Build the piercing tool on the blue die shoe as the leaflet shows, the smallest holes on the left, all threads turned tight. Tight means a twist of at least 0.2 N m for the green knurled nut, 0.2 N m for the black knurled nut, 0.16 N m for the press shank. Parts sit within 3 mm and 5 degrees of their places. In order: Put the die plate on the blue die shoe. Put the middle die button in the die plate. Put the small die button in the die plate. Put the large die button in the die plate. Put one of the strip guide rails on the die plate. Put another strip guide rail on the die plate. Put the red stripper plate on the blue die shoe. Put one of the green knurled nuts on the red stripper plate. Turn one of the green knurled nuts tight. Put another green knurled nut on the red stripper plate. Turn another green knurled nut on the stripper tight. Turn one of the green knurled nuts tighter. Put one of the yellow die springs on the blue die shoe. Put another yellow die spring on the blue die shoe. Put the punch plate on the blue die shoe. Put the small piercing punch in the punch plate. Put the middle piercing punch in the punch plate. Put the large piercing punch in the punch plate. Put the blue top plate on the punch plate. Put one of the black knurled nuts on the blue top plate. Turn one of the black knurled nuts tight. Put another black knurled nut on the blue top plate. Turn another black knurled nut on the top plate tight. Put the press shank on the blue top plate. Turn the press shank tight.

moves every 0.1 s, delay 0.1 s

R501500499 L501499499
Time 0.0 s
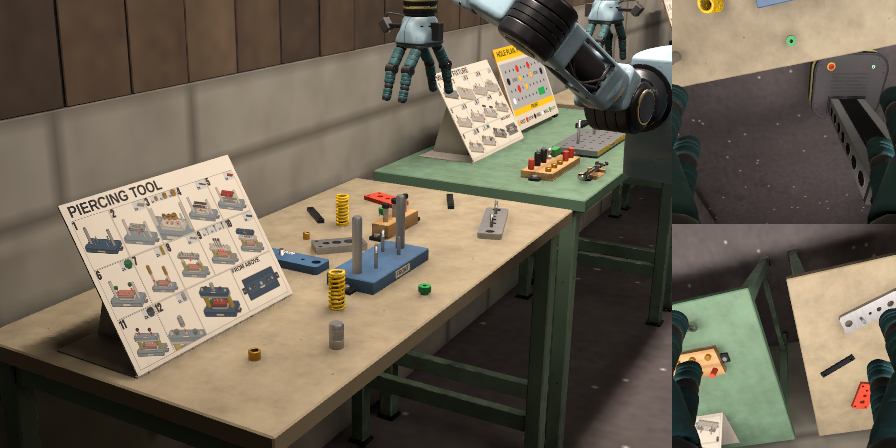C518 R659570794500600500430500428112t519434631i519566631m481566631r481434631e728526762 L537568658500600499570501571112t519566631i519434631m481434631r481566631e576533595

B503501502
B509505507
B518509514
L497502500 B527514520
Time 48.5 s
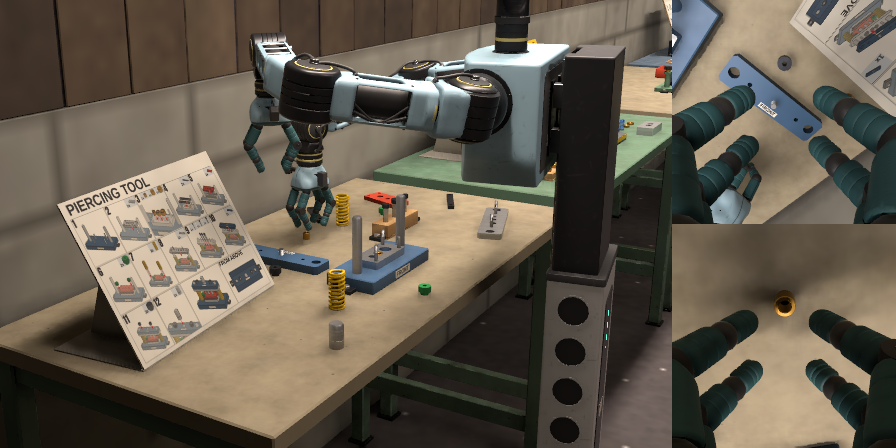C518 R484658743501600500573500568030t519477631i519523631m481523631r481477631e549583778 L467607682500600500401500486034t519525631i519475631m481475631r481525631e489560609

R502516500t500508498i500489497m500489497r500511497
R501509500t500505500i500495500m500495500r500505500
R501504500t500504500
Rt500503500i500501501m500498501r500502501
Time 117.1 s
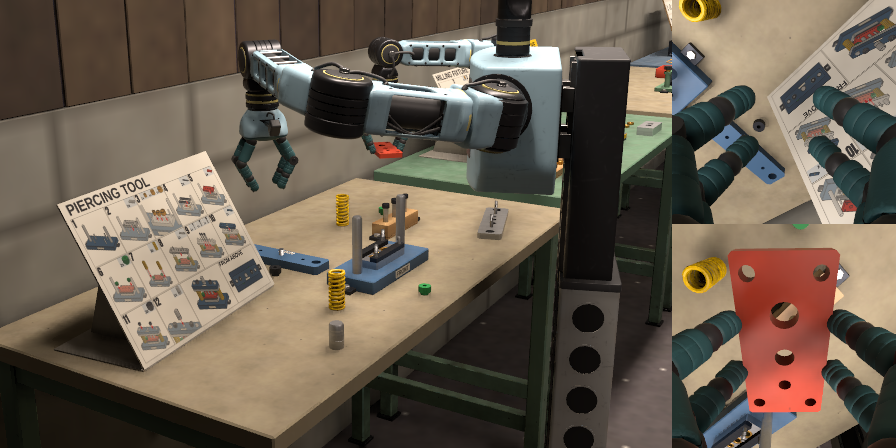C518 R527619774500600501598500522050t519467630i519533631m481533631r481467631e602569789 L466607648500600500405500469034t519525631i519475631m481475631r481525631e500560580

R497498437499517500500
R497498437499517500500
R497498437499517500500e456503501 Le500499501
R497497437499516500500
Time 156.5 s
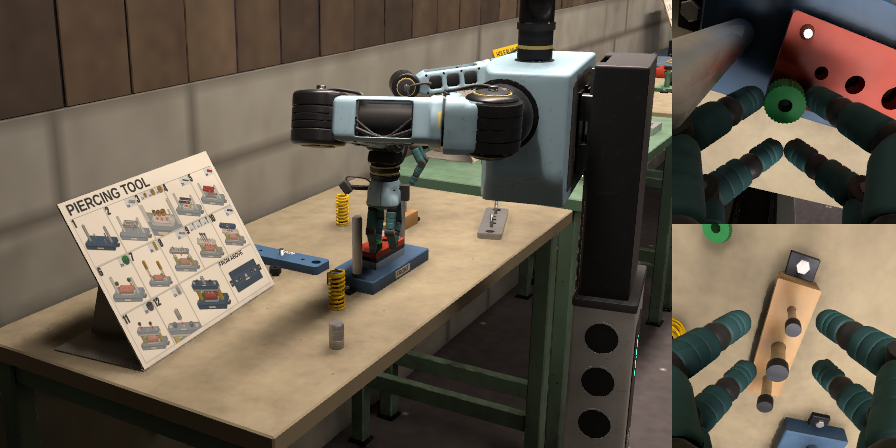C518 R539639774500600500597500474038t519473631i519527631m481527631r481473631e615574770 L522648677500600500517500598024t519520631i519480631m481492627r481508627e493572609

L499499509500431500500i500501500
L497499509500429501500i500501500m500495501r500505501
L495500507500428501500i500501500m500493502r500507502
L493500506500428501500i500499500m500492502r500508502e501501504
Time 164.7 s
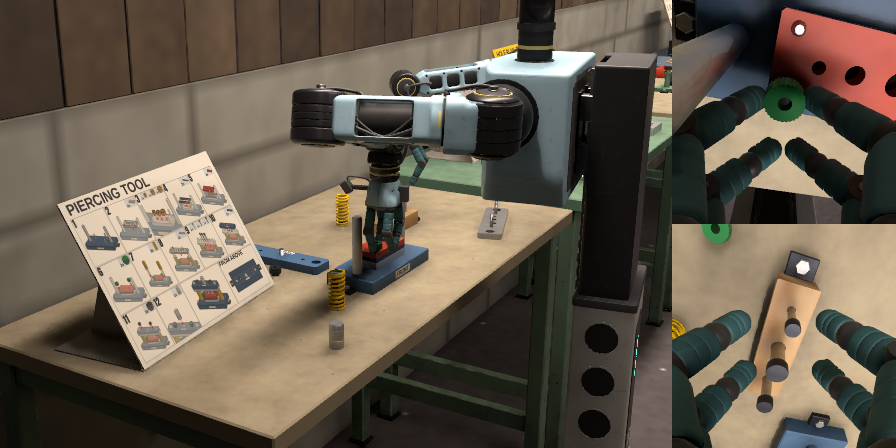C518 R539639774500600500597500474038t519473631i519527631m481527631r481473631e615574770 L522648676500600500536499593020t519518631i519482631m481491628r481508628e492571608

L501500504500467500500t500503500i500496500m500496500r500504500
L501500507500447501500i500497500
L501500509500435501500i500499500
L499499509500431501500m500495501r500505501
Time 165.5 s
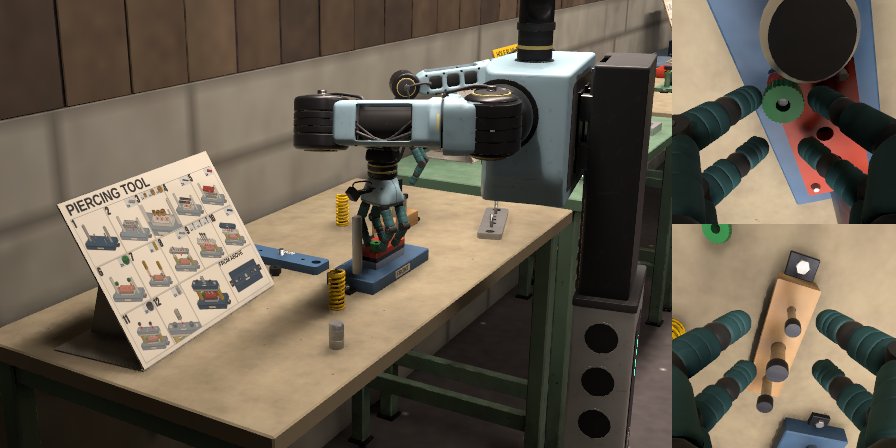C518 R539639774500600500597500474038t519473631i519527631m481527631r481473631e615574770 L521648681500600500429500571027t519522631i519479631m481481630r481518630e493574612

L491500503500428501500m500498501
L492499501500441501500t500495500i500505500m500503501r500497501
L495499500500462501500
L500499499500493500500
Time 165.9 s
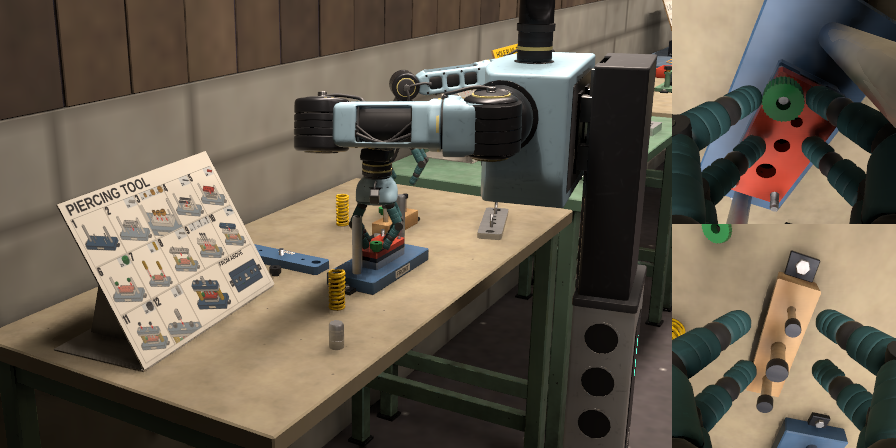C518 R539639774500600500597500474038t519473631i519527631m481527631r481473631e615574770 L518648682500600500400500505023t519519631i519480631m481481631r481519631e493575612

L505500498500526500500t500497498i500507497m500507497r500494497
L508500497500551500500t500491496i500516494m500514494r500486494
L510500495501564500500t500489496i500518493m500516493r500484493
L509499493501569499500t500488495i500519492m500513494r500487494
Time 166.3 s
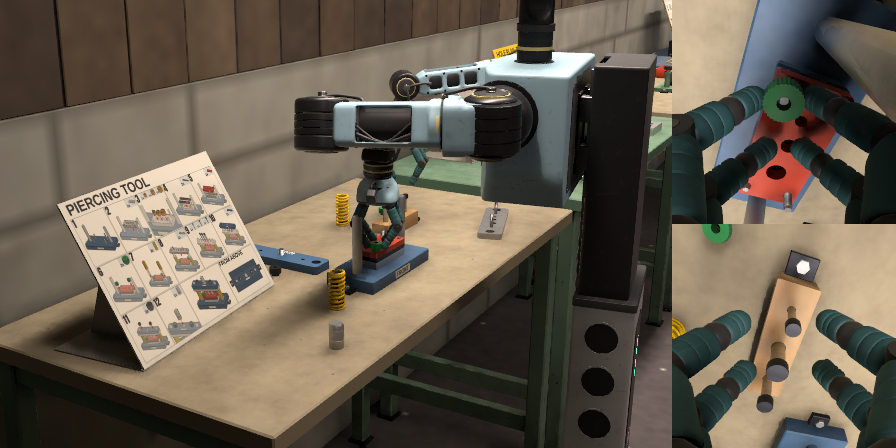C518 R539639774500600500597500474038t519473631i519527631m481527631r481473631e615574770 L520648682499600500405499531020t519518630i519482631m481491628r481510628e494575612

L509499491500571499500t500489496m500507497r500493497
L507499490500572499500t500490496i500517493m500505498r500495498e499492497
L506499489500572500500i500516494m500504498r500496498e499491497
L503499488500572500500t500491497
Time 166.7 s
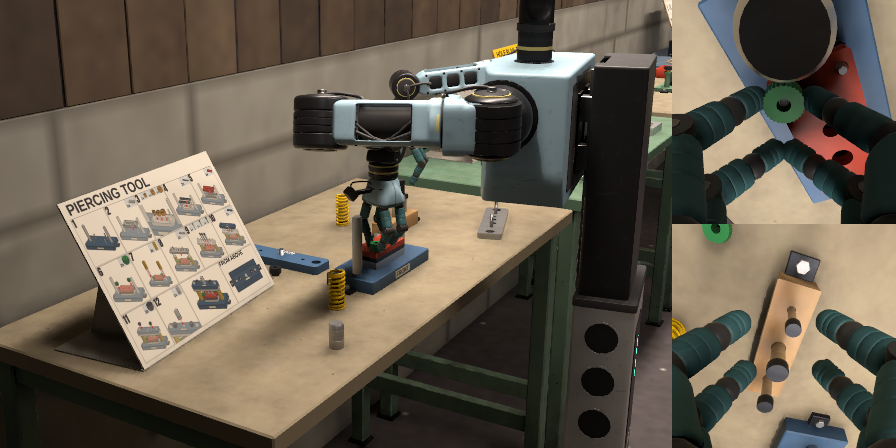C518 R539639774500600500597500474038t519473631i519527631m481527631r481473631e615574770 L522648680500600500446500584019t519517630i519482630m481494627r481506627e493574611

L501499488500571500500i500515494
L500499489500559500500t500495498i500508497m500502499r500498499
L499499492500538500500t500499500i500499500m500501500r500499500
L500499497500507500500t500502500i500498500m500498500r500502500
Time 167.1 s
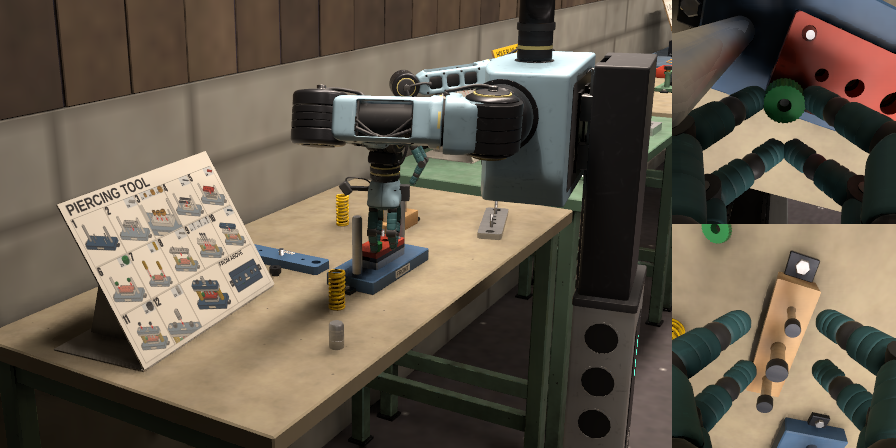C518 R539639774500600499597500474038t519473631i519527631m481527631r481473631e615574770 L523648676500600500526500597020t519518630i519482630m481494627r481507627e493571609

L501500503500474500500t500502500i500497500m500497500r500503500
L502500507500449500500m500498500r500502500
L501500509500436500500i500499500
L499499509500431501500t500499500m500494502r500506502
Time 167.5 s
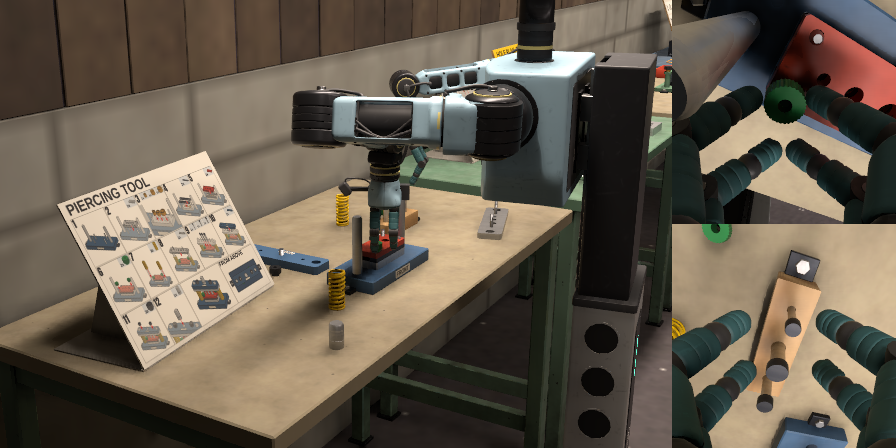C518 R539639774500600500597500474038t519473631i519527631m481527631r481473631e615574770 L523648677500600500509500600025t519521630i519479631m481491627r481509627e493572610

L497499509500429501500t499500500m500491503r500509503
L495500508500429501500m500490503r500509503
L493500507500428501500t500501500i500499500m500492502r500507502
L492500505500428501500t500501501r500505502e501503503
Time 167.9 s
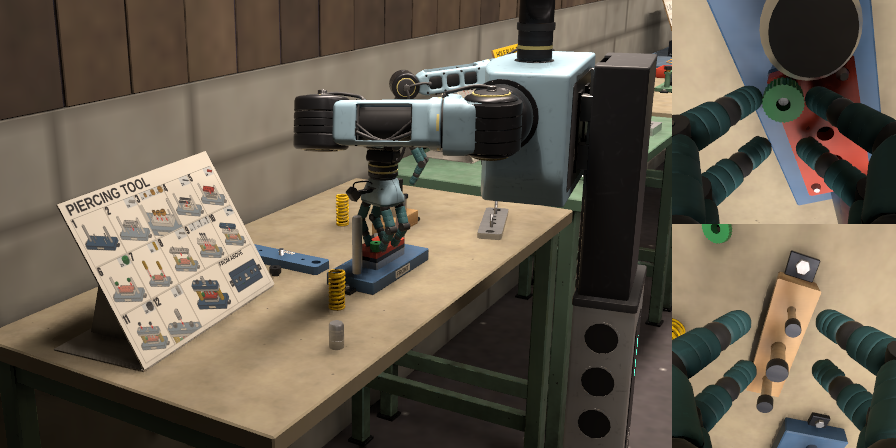C518 R539639774500600500597500474038t519473631i519527631m481527631r481473631e615574770 L522648680500600500437500578025t519520630i519479631m481484629r481516629e493574612

L490499503500428501500m500497501r500503501e500501500
L492499501501441500500t500496501i500504501m500503501r500497501
L495500500501462500500t500495500
L500500499501493500500i500504500
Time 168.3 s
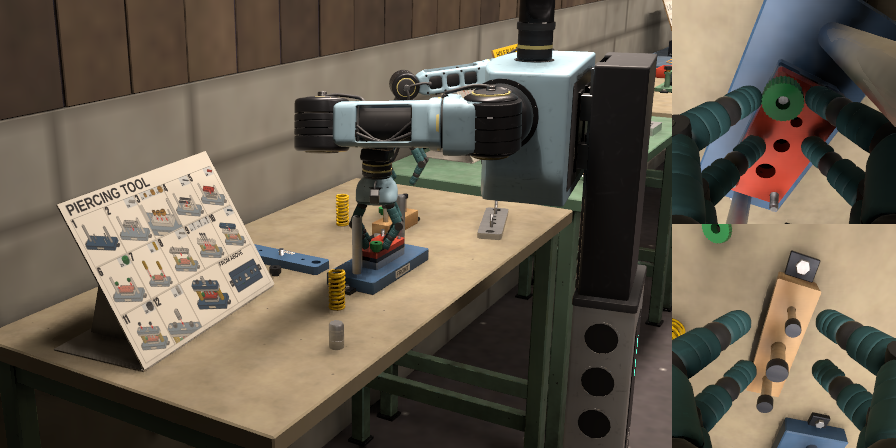C518 R539639774500600500597500474038t519473631i519527631m481527631r481473631e615574770 L519648682499600500401500511025t519520631i519479631m481480631r481520631e494575612

L505500498500526500500t500497498i500505498m500504498r500495498
L508499496500551500500t500493497i500511496m500509496r500490496
L510499495500565500500t500492497i500512496m500510496r500490496
L510499493500570500500t500492497i500513495m500509496r500491496
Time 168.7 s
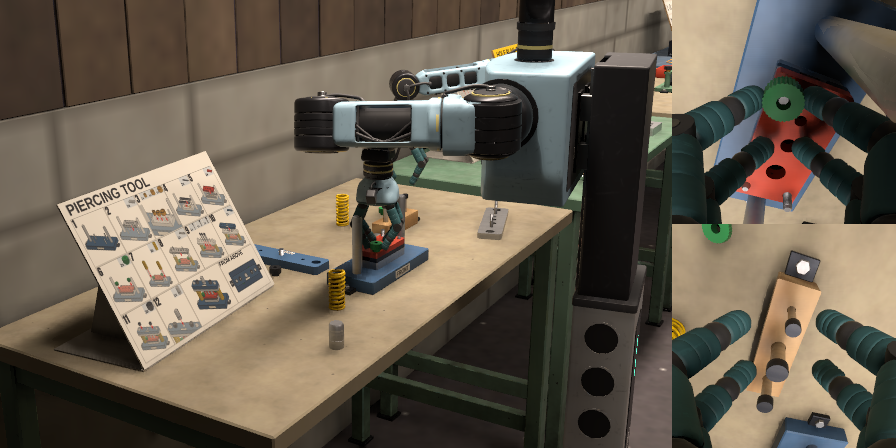C518 R539639774500600500597500474038t519473631i519527631m481527631r481473631e615574770 L519648682500600500403500522020t519518631i519481631m481486630r481513630e494575612

L509499491500571500500t500492497i500514495
L507499489500571499500i500513495m500502499r500498499
L505499488500571499500t500493498i500511496r500499500
L503499488500571499500m500500501r500500501e498492494
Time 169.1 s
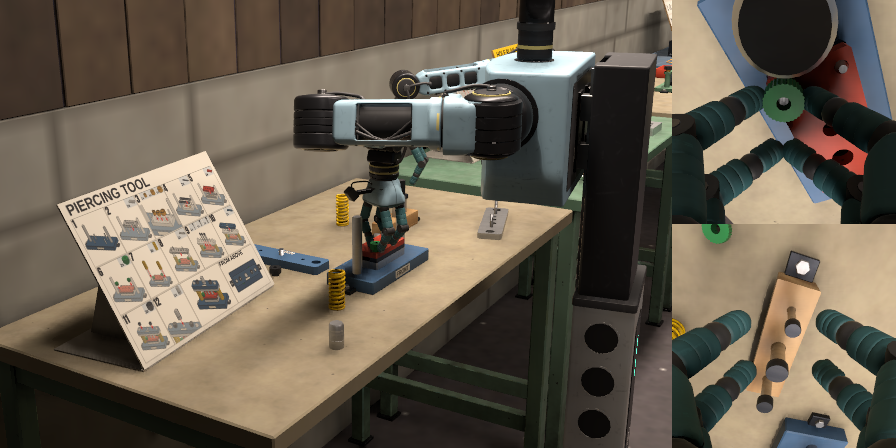C518 R539639774500600500597500474038t519473631i519527631m481527631r481473631e615574770 L522648680500600500446500584019t519517630i519482631m481493627r481507627e493574612

L500499487500572500500
L499499489500560500500
L499499492500539500500t500493498i500510497r500500499
L499499496t500494498i500508497m500499500r500501500
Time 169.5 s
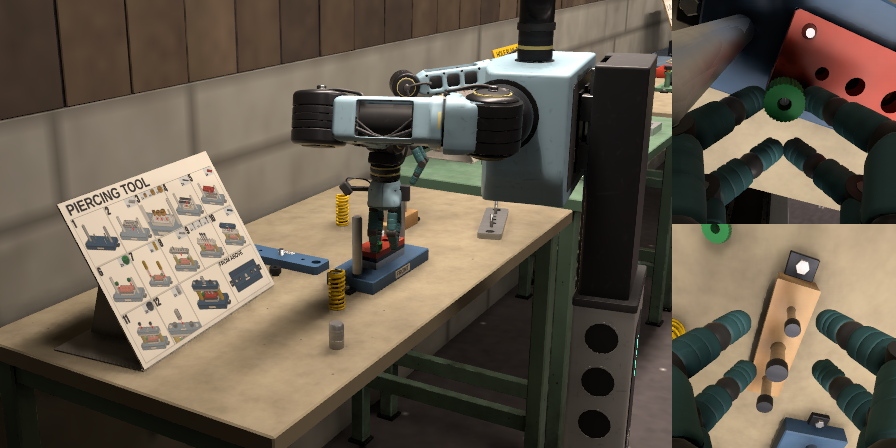C518 R539639774500600500597500474038t519473631i519527631m481527631r481473631e615574770 L523648676500600500527500596020t519518631i519482631m481492628r481507628e493572609

Lm500498500r500502500
Lt500495498i500507497
Lt500494498i500508497
Lt500495499i500507498m500501500r500499500
Lt500498500i500502500m500501500r500499500
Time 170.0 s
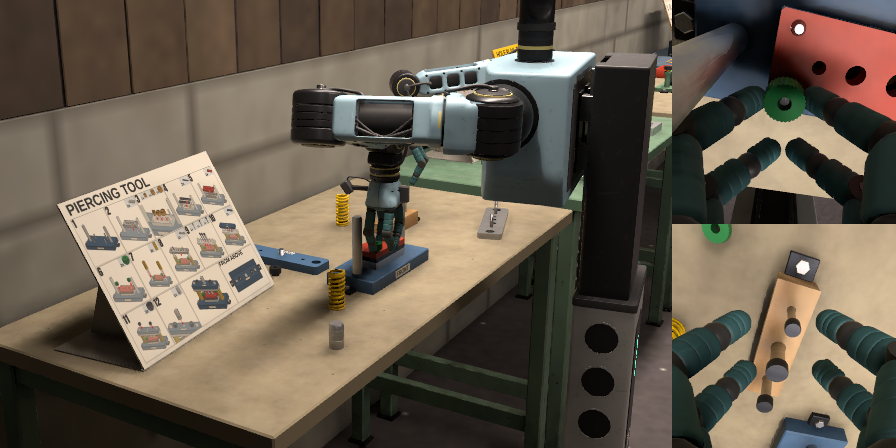C518 R539639774500600500597500474038t519473631i519527631m481527631r481473631e615574770 L523648676500600500536500593020t519518631i519482631m481490628r481509628e493571609

L500499499500496500500t500501500i500499500m500499500r500501500
L501500502500478500500t500503500i500497500m500496500r500504500
L501500505500457501500
L501500508500440501500
L500499509500432501500i500499500m500495501r500505501
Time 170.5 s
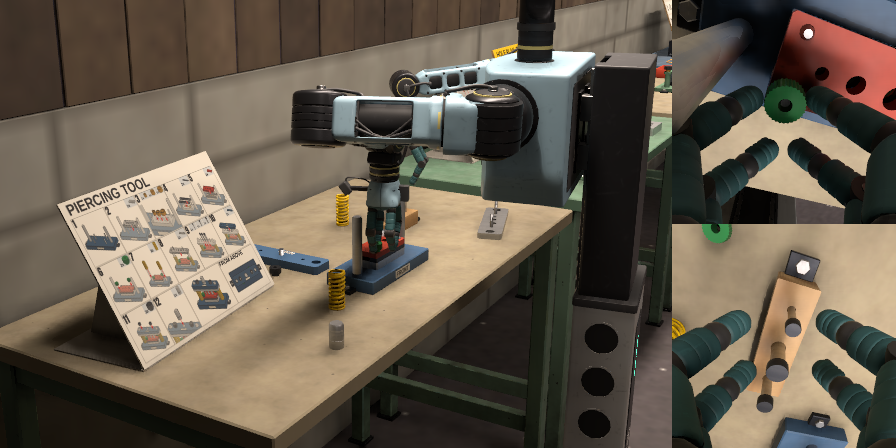C518 R539639774500600500597500474038t519473631i519527631m481527631r481473631e615574770 L522648677500600500518500598025t519521631i519479631m481488628r481511628e493572609

L498499509500429501500m500494502r500507502
L496499508500429501500m500493503r500507503
L494500507501429501500r500506502
L493500506501429501500m500496501e501504503
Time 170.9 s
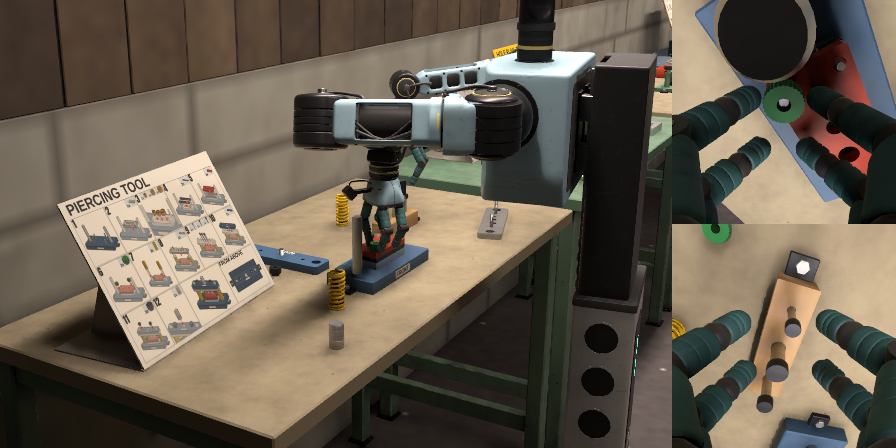C518 R539639774500600500597500474038t519473631i519527631m481527631r481473631e615574770 L522648680500600500445500583027t519521631i519478631m481482630r481517630e493574612

L491500504500428500500e501502503
L491500502500432500500t500495500i500504500m500503500r500497500
L493500501500450500500
L497499499500476500500i500504500
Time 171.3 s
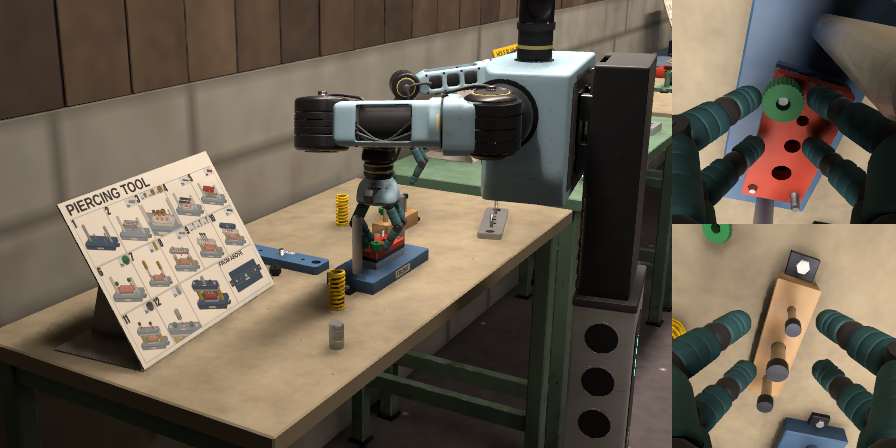C518 R539639774500600500597500474038t519473631i519527631m481527631r481473631e615574770 L519648682500600500402500520025t519520631i519479631m481480631r481520631e494575612

L503499498500511500500t500493497i500512496m500510497r500490497
L507499497500540500500t500486494i500523490m500520491r500480491
L510500496501559500500t500484493i500525488m500521490r500479490
L510499494501567500500t500485494i500523490m500513494r500487494
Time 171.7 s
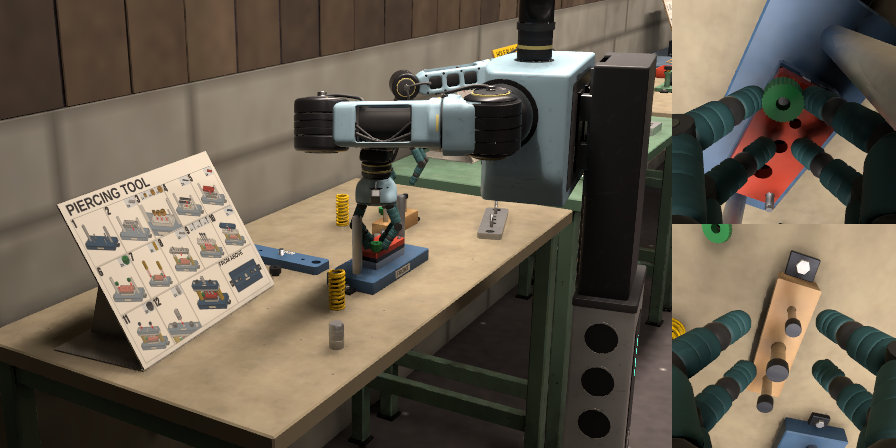C518 R539639774500600500597500474038t519473631i519527631m481527631r481473631e615574770 L519648682500600500401500514019t519517631i519482631m481491628r481509628e494575612

L509499492500570500500t500487496i500519493m500506498r500494498
L508499490500571500500t500489496i500517494m500504499r500496499
L506499489500572500500t500490497i500516495m500503500r500497500
L504499488500572499500t500491497i500513495m500501500r500499500
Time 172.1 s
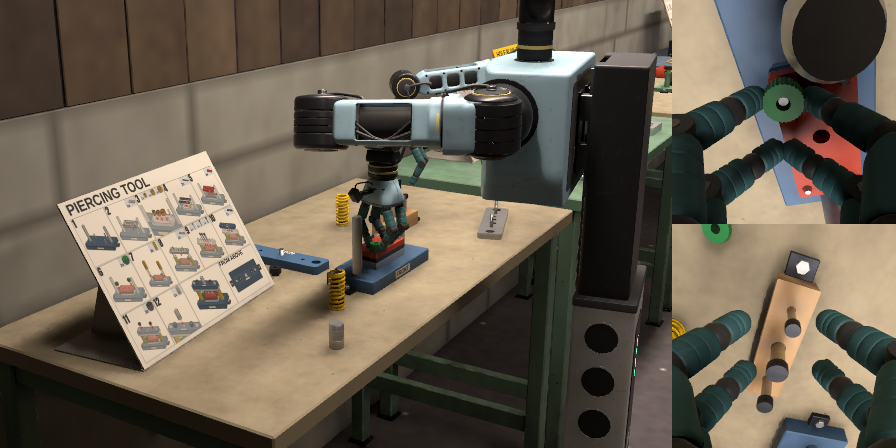C518 R539639774500600500597500474038t519473631i519527631m481527631r481473631e615574770 L522648680499600500438499578019t519517631i519482631m481494627r481506627e493574612

L501499487500572499500t500493498i500511496m500499500r500501500
L500500488500568499500t500494498i500509497m500497501r500503501e498494493
L499500491500549500500t500495499i500507498m500496501r500504501e499494495
L499500494500528500500t500495499i500506499m500496502r500504502
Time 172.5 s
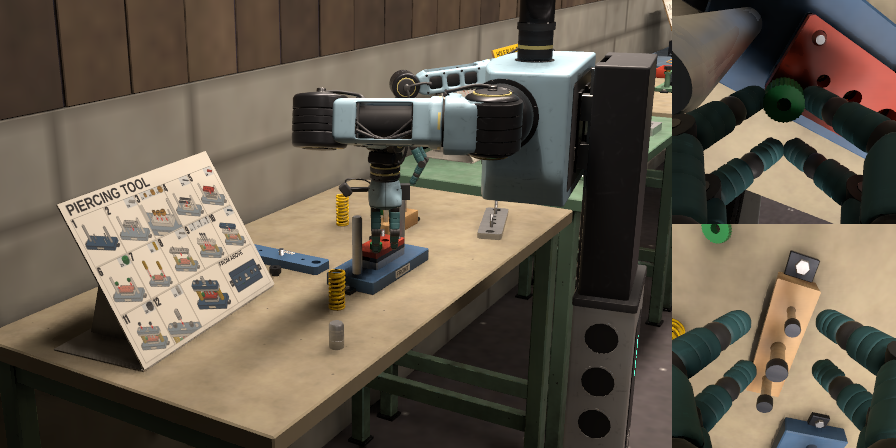C518 R539639774500600500597500474038t519473631i519527631m481527631r481473631e615574770 L523648677500600500512499599019t519518631i519482631m481492628r481508628e493573609

hold
Li500506498
Li500505498m500498500r500502500
Lt500496499i500504498m500498500r500502500
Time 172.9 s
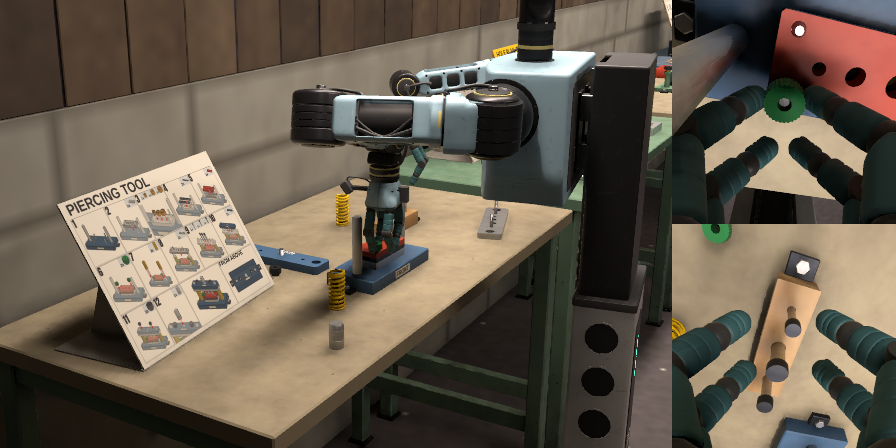C518 R539639774500600500597500474038t519473631i519527631m481527631r481473631e615574770 L522648676500600500536500593020t519518631i519482631m481488630r481511629e492571609

Lt500498499i500502499m500499500r500501500
Lt500499500i500500501m500501500r500499500
L501499500500488500500t500502500i500498500m500499500r500501500
L502499503500467500500t500504500i500496500m500496500r500503500
L502500507500447501500t500505500i500495500m500492501r500508501
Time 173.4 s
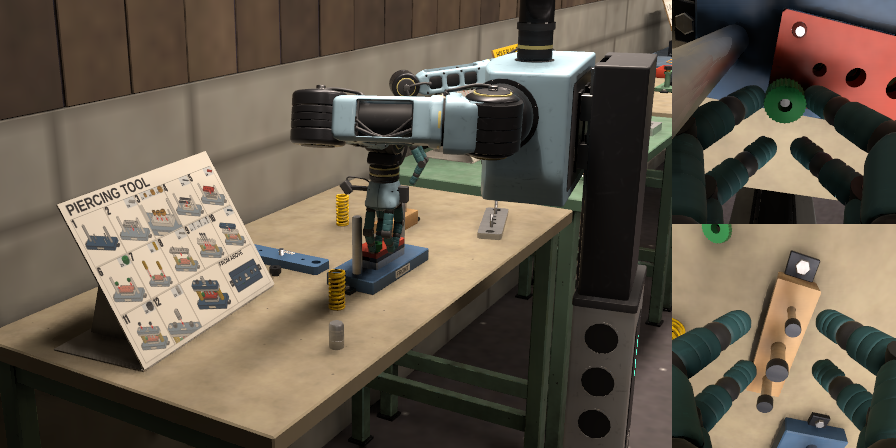C518 R539639774500600500597500474038t519473631i519527631m481527631r481473631e615574770 L522648676500600500534500594023t519520632i519481631m481487630r481512629e492571609

L501500509500435501500i500497500m500492501r500508501
L499500510500431501500t500501500i500499500r500507501
L497499509500429500500t500499500
L495499508500429500500m500498501
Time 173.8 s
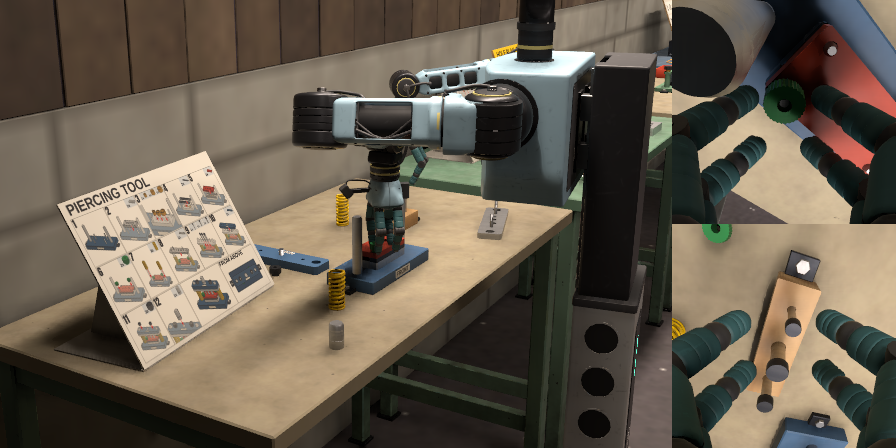C518 R539639774500600500597500474038t519473631i519527631m481527631r481473631e615574770 L522648678500600500481500598031t519524632i519477631m481480630r481519630e493573611

L493499506500428501500e501501504
L492500505500428501500
L491500503500428501500
L492500502500440501500
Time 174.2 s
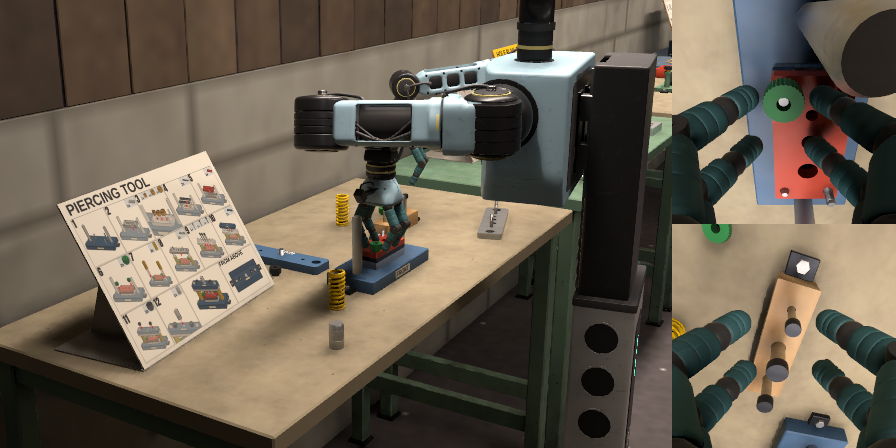C518 R539639774500600500597500474038t519473631i519527631m481527631r481473631e615574770 L520648681500600500412500547030t519523631i519477631m481478631r481522631e494574612

L494500500500462500500
L497499499500481500500
hold
hold
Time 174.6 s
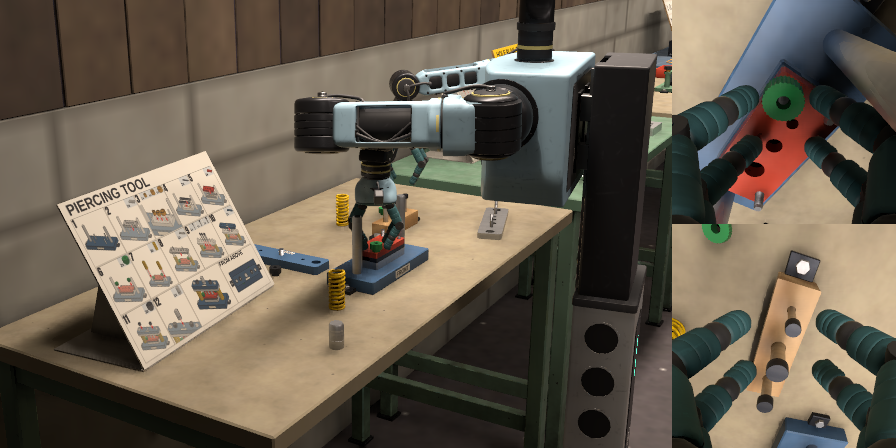C518 R539639774500600500597500474038t519473631i519527631m481527631r481473631e615574770 L518648682500600499400500498030t519523631i519477631m481478631r481522631e494575612

hold
L501500499
Lt500493500i500506500m500507500r500495501
Lt500494499i500505499m500504499r500496500
Lt500491497i500513496m500513496r500489497
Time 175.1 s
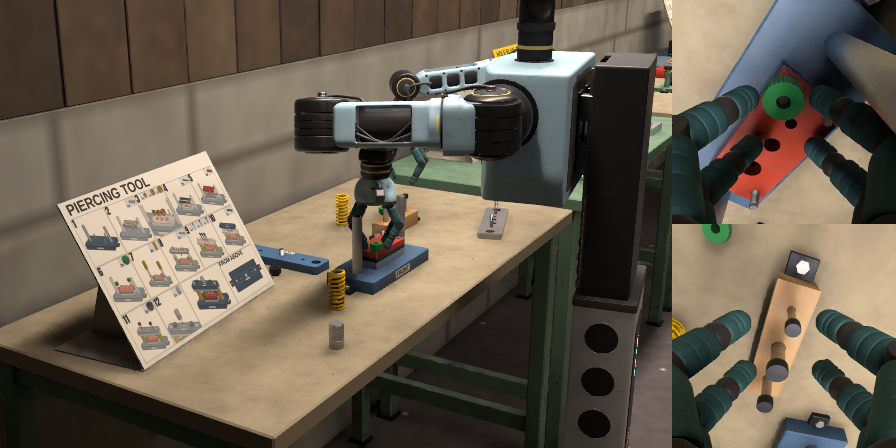C518 R539639774500600500597500474038t519473631i519527631m481527631r481473631e615574770 L518648682500600499400500495029t519523631i519477631m481478631r481522631e494575612

Lt500483493i500526489m500525489r500475489
Lt500475487i500537478m500535479r500466479
Lt500475487i500537477r500472482
Lt500474487i500538477m500524484
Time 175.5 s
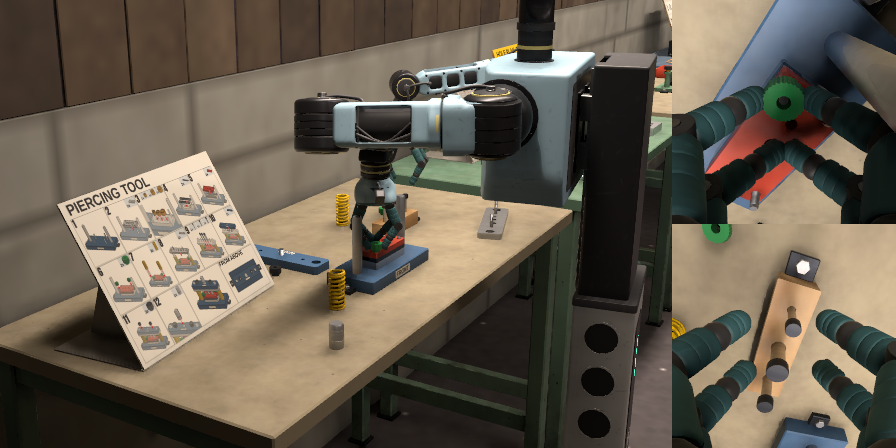C518 R539639774500600500597500474038t519473631i519527631m481527631r481473631e615574770 L518648682500600499400500495018t519517630i519482630m481495626r481506626e494575612

hold
L502499498501503500500
L503499498501515500500
L506499498500529500500
L507499497500540500500
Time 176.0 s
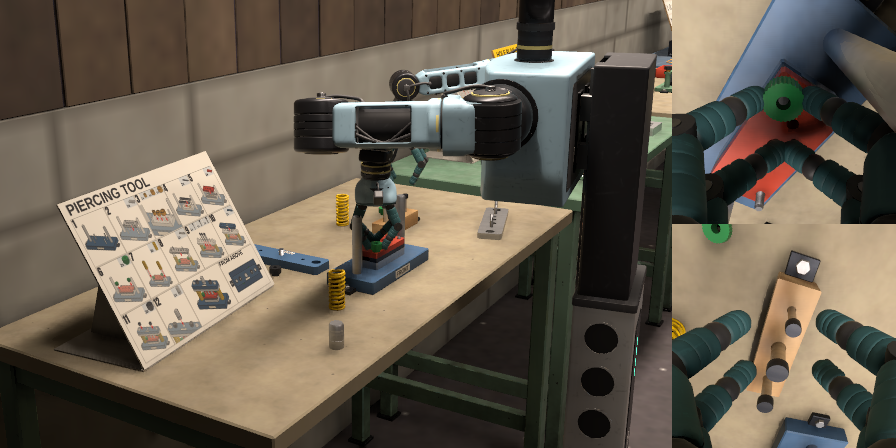C518 R539639774500600500597500474038t519473631i519527631m481527631r481473631e615574770 L518648682500600500400500503017t519516630i519483630m481496626r481506626e493575612

L508499496500545500500
L507499495500546500500
L507499495500544500500
L505499496500532500500
